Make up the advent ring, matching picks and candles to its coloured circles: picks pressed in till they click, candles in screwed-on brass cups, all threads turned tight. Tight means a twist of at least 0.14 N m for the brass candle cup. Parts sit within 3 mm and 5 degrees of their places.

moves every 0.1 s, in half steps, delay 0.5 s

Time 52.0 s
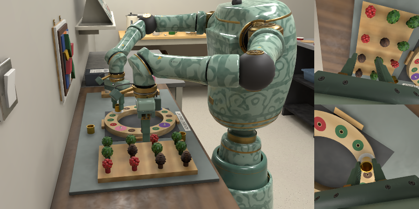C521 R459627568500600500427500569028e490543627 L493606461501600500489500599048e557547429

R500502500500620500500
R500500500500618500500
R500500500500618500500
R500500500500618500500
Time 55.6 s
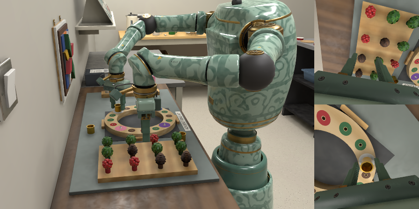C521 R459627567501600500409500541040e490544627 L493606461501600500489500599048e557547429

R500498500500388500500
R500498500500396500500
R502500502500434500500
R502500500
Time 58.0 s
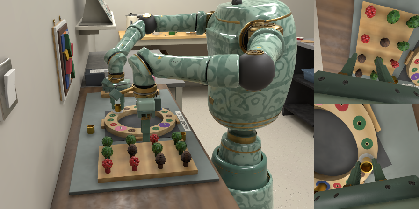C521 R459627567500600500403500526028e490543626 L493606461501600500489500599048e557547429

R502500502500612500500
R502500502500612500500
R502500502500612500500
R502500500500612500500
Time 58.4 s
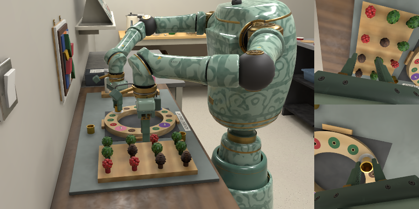C521 R459627567500600500455500589028e490545627 L492606461501600500489500599048e557547429

R502500500500612500500
R502500500500612500500
R502500500500612500500
R502500500500612500500
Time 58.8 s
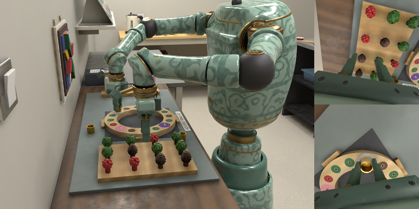C521 R459627567500600500536500593028e490548628 L493606461501600500489500599048e557547429

R502500500500604500500e502510502
R502500502500566500500
R502500502500524500500
hold
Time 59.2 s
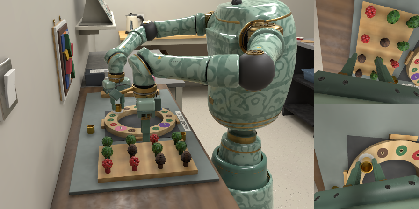C521 R459627567500600500594500535028e491551629 L492606461501600500489500599048e557547429

hold
R502500500500500500512
hold
hold
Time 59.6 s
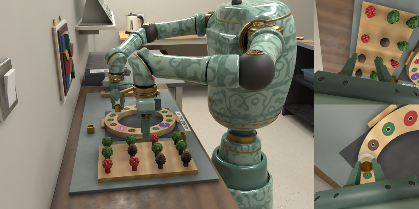C521 R459627567500600500597500476028e491554630 L493606461501600500489500599048e557547429

hold
R500498500500492500500
R500498500500454500500
R500498498500412500500
R500498498500392500500
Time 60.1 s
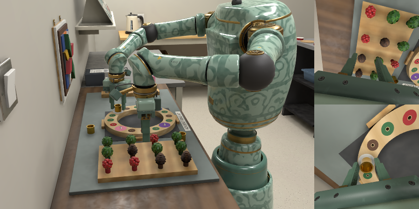C521 R459627567500600500597500475040e491554630 L492606461501600500489500599048e557547429

R500498500500390500500
R500500500500388500500
R500498500500388500500
R502498500500388500500
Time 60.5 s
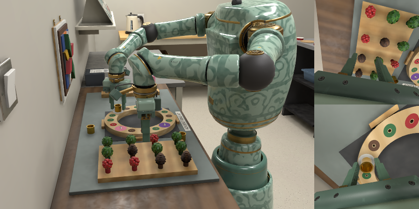C521 R459627567500600500599500489040e491553630 L492606461501600500489500599048e557547429

R502498498498388500500
R500500498498388500500
R500500500500388500500
R500498500500388500500
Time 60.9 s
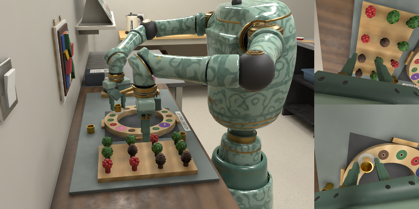C521 R459627567500600500576500565040e490550629 L493606461501600500489500599048e557547429

R502498500500388500500
R502498500500388502500
R502498500500388500500
R500500500500388500500
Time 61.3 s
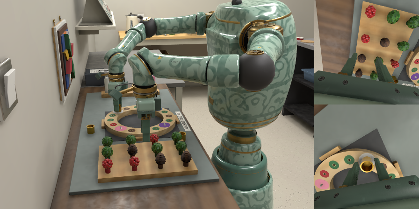C521 R459627567500600500502500600040e490547628 L493606461501600500489500599048e557547429

R500500500498388500500
R502498500498388500500
R502498502500388500500
R502498500500388500500
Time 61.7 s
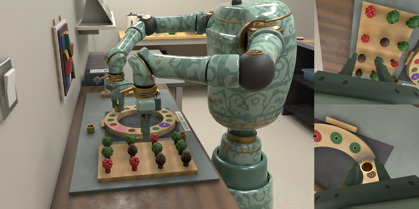C521 R459627567500600500427500568040e490545627 L492606461501600500489500599048e557547429

R500500500500388500500
R500500500500388500500
R500498500500396500500
R500498500500434500500
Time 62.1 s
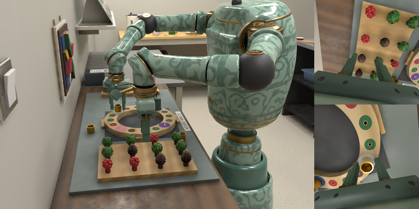C521 R459627567500600500400500491040e490543626 L492606461501600500489500599048e557547429

R502500500500476500500
hold
hold
R500498500500500500460
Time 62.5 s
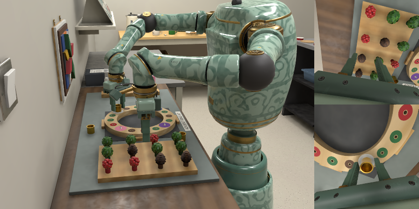C521 R459627567500600500440501420040e490541625 L492606461501600500489500599048e557547429

hold
hold
hold
R502498500500508500500
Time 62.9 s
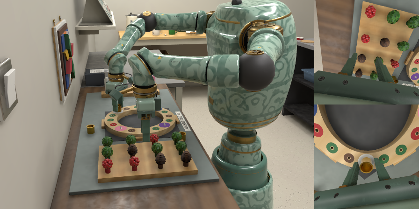C521 R459627567500600501466501406040e490540625 L492606461501600500489500599048e557547429

R502498500500548500500
R502500500500590500500
R502500500500610500500
R502500500500612500500
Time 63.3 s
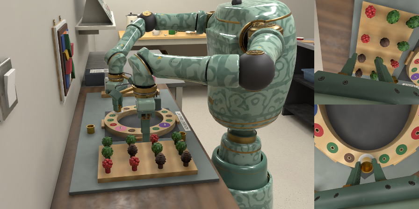C521 R459627567500600501466501406029e490540625 L492606461501600500489500599048e557547429

R502500500500612500500
R502500500500612500500
R504500501500612500500
R504500501500612500500
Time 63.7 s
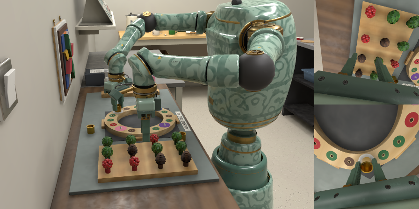C521 R459627567500600500436501423029e490541625 L492606461501600500489500599048e557547429

R504500501500612500500
R504500501500612500500
R504500503500612498500
R504500503500612498500
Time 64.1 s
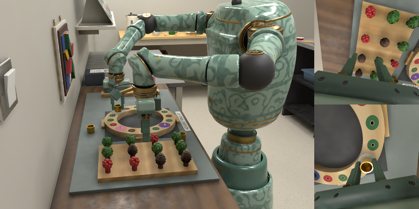C521 R459627567500600500400500496029e490543626 L492606461501600500489500599048e557547429

R504500501500614498500
R504500501500614498500
R504500501500612498500
R504500501500612498500
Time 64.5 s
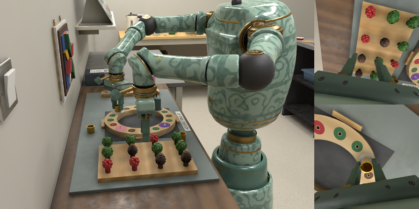C521 R459627567500600500430500572029e490545627 L492606461501600500489500599048e557547429

R504500501500612498500e502508502
R504500501500612498500
R504500501500612498500
R504500501500612500500
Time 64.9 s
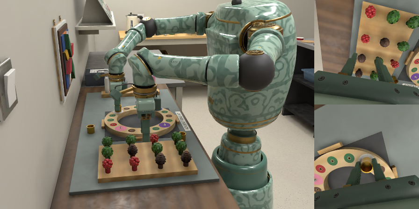C521 R459627567500600500507500600029e490548628 L492606461501600500489500599048e557547429

R504500501500612500500
R504500501498606500500
R504500501498566500500
R502500500500524500500
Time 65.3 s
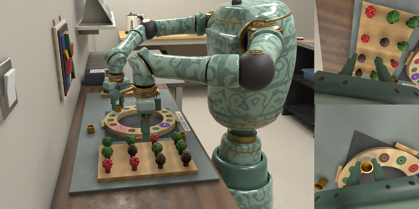C521 R459627567500600500579500561029e491550629 L492606461501600500489500599048e557547429

hold
hold
R502500500500498500511
hold
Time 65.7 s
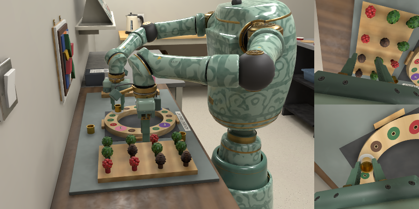C521 R459627567500600500599500484029e491553630 L492606461501600500489500599048e557547429

hold
hold
R500498500500494500500
R500498500500456500500
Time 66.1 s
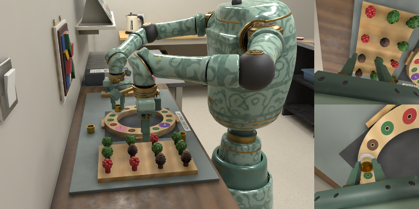C521 R459627567500600500596500474029e491554630 L492606461501600500489500599048e557547429

R500498500500412500500
R500498500500392500500
R500498498500388500500
R500500500500388500500
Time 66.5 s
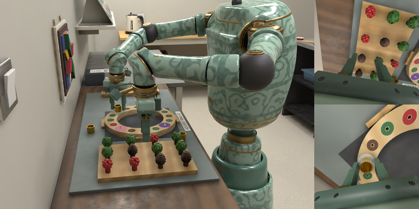C521 R459627567500600500597500474040e491554630 L493606461501600500489500599048e557547429

R500498500500388500500
R502498500500388500500
R502498498500388500500
R500498498500388500500
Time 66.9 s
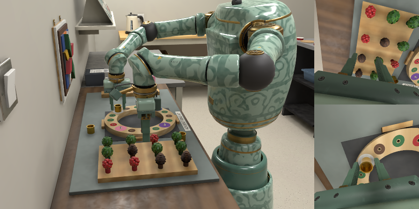C521 R459627567500600500596500527040e491552629 L493606461501600500489500599048e557547429

R500500500500388500500
R500498502500388500500
R502498500498388500500
R502500500498388500500
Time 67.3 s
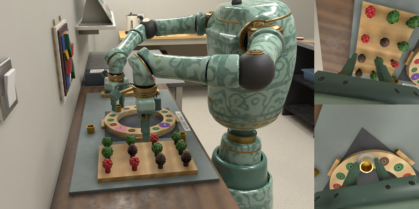C521 R459627567500600500544500590040e490549628 L492606461501600500489500599048e557547429

R500500500500388500500
R500498500500388500500
R502498500500388500500
R502498500500388500500
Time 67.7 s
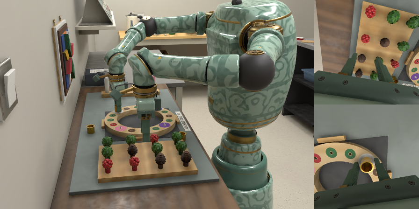C521 R459627567500600501462499593040e490546627 L492606461501600500489500599048e557547429

R502498500500388500500
R500498500500388500500
R500500500500388500500
R500500500498388500500
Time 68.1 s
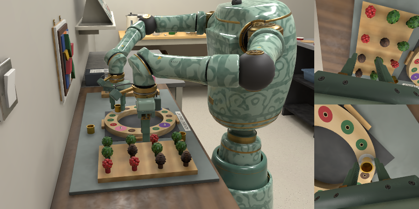C521 R459627567500600500406500534040e490544626 L492606461501600500489500599048e557547429

R502498500498396500500
R502498502500434500500
hold
R500500500
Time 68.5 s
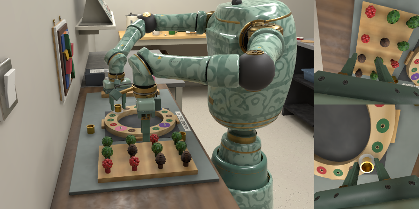C521 R459627567500600501412500453040e490542625 L493606461501600500489500599048e557547429

hold
R500500500500500500460
hold
hold
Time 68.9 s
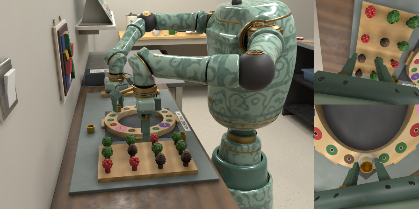C521 R459627567500600500463500407040e490541625 L493606461501600500489500599048e557547429

R502498500
R502498500500508500500
R502498498500548500500
R502498498500590500500
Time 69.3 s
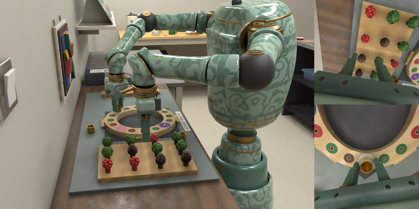C521 R459627567501600500464501407029e490541625 L493606461501600500489500599048e557547429

R502498498500610500500
R502498498500612500500
R502498498500612500500
R500498498500612500500
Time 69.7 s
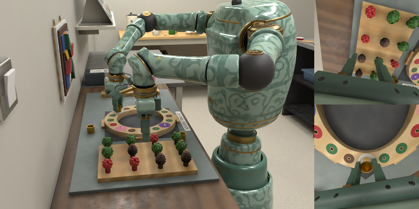C521 R459627567500600500458500409029e490541625 L492606461501600500489500599048e557547429

R500498498500612500500
R500498500500614500500
R500498500500614500500
R500498500500612500500
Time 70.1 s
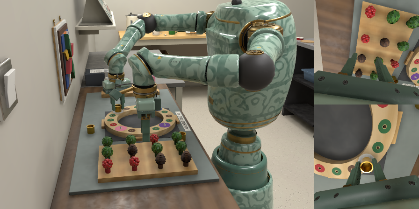C521 R459627567500600500406500467029e490542626 L492606461501600500489500599048e557547429

R500498500500612498500
R502498500500612498500
R502498500500612500500
R502498500500612500500e501506504
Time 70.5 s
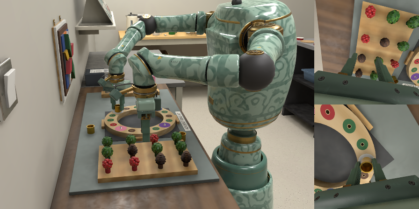C521 R459627567500600500412500548029e490544627 L492606461501600500489500599048e557547429

R502500502500612500500
R502500502500612500500
R502500502500612500500
R502500502500612500500
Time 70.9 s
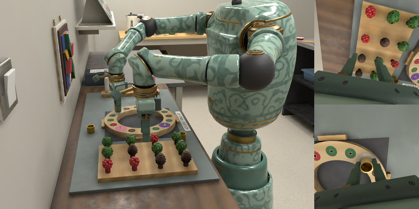C521 R459627567500600500477500597029e490547627 L492606461501600500489500599048e557547429

R502500502500614500500
R502500502500614500500
R502500500500612500500
R502500500500604500500
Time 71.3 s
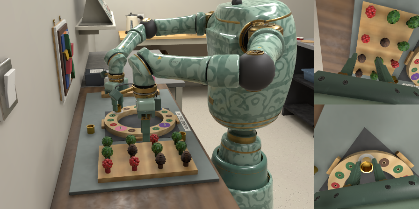C521 R459627567500600500557500582029e490549628 L493606461501600500489500599048e557547429

R502500500500566500500
R502500500500526500500
hold
hold
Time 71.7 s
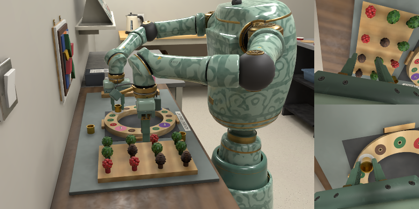C521 R459627567500600500599500512029e491552629 L493606461501600500489500599048e557547429

R502500500500502500520
hold
hold
hold
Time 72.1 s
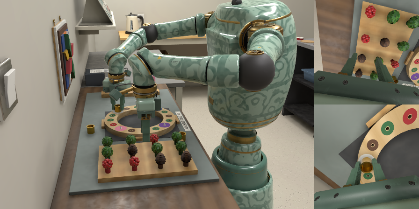C521 R459627567500600501596500474029e491554630 L492606461501600500489500599048e557547429

R500494500 L503500505500504500500
R500474500500496500500 L517502526500526500500
R501452506500492500500 L532504550500548500500
R501444543500490500500 L546506573500560500500
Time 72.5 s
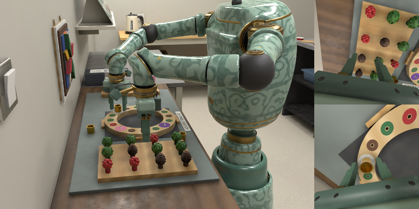C521 R459628567500600501596500473049e491554630 L493606461501600500489500599048e557547429

R499448582500490500500 L555510589500562500500
R497458604498488500500 L557512596500562500500
R498466608498486500500e528466592 L558510594500562500500
R499472610500484500500 L558512594502562500500
R499472610502482498500 L558516592502562498500
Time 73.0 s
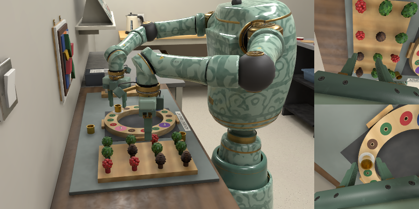C521 R459623568500600501597500476049e491551631 L496607467501600500507500600048e558547429

R497474612502482498500 L556524592500562498500
R497476612500484500500 L553534587500560500500
R497476612500484500500 L544548571500560500500
R499478612502484498500 L534558552500558500500
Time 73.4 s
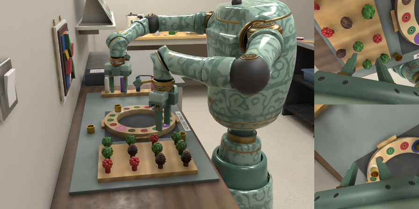C521 R458613588500600499599500484049e495544649 L508609486500600500552500586048e554550430

R499482604502488498500 L519552528502536500500
R497492591500492500500 L507538508
R499508555500494500500 L502520500
R500522518502498500500 L500506500500500500500
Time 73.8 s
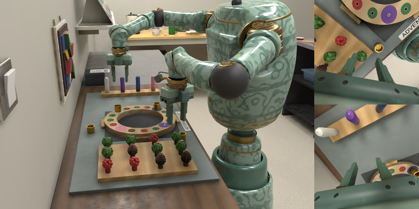C521 R458608612500600500600500497049e504539666 L520615506500600500585500553048e544556437

R500520500
hold
hold
hold
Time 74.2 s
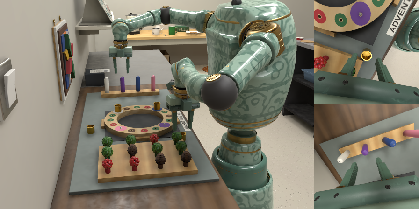C521 R457604634500600499600500507049e514538678 L525625513500600501596500528048e541565442

L500516498
L501532496500502500500
L502534498
L502528498500502500500
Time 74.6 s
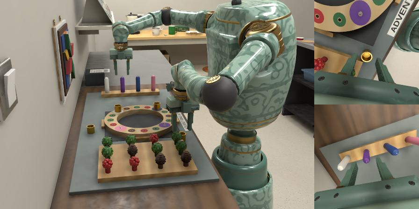C521 R457608636500600500600500508049e515539678 L524626513500600501596500528048e541565442

L500516500
hold
hold
hold
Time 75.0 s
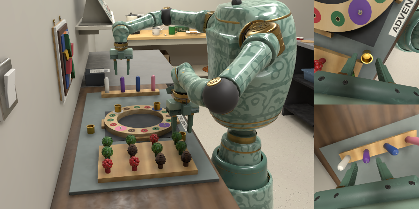C521 R457608636500600500600500508049e515539678 L524630513501600501596499527048e542567442

L502498500500500500460
L502500500500500500460
L502500500500500500469
hold
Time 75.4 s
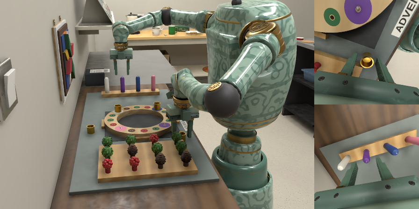C521 R457608636500600500600500508049e515539678 L525634513501600501596499526048e543570442

L500486500
L500464500
L494454509500476500500
L485460521500434500500
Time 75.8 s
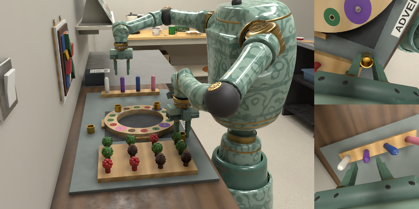C521 R457608636500600500600500508049e515539678 L525633513501600501596499527029e543570442

L476472534500406500500
L471480539500396500500
L471482541500394498500
L471482541500394500500
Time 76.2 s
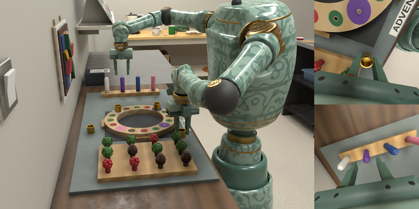C521 R457608636500600500600500508049e515539678 L524629513501600501596499529029e542568442

L471484541500394500500e463480539
L471486541502394500500
L471490539502394500500
L474496535500394500500
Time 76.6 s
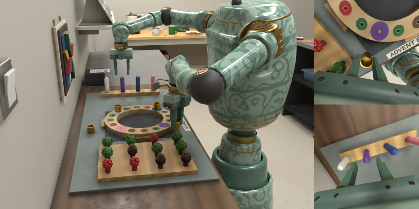C521 R457608636500600500600500508049e515539678 L519623520501600500556500583029e533562447

L480506526500418502500
L491520512500460502500
L500522502
hold
